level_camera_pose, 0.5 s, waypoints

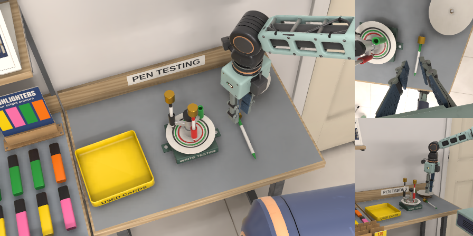R 93 1047 718, -3 100 4, 75 0 66, 28. Base. Camera 1159, -5 83 56, 100 6 0
R523762429497600504575500566028 B500500500

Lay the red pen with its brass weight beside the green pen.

R523751424459589519543500590028
